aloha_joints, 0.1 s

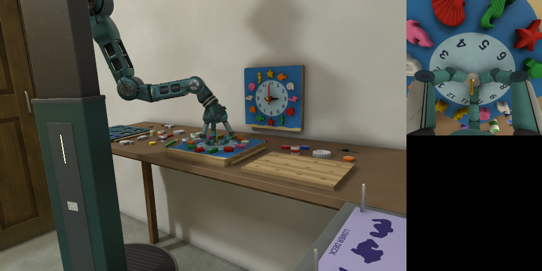R joints 77 12 86 -10 -58 -163, 166 -429 30, 0 0 -100, 1 100 0, 25, tips 0 -24 136, 16 9 136, -17 10 136. Torso joints 755. Base. Camera -876 -833 325, 89 39 -22, 39 -92 -6
[1.335, 0.204, 1.492, -0.183, -1.018, -2.853, 0.17, 0.000, -0.024, 0.136, 0.016, 0.009, 0.136, -0.017, 0.010, 0.136, 0.755, 0.000, 0.000, 0.000]

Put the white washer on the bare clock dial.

[1.335, 0.204, 1.491, -0.183, -1.015, -2.852, 0.07, 0.000, -0.020, 0.134, 0.011, 0.006, 0.134, -0.013, 0.007, 0.134, 0.755, 0.000, 0.000, 0.000]
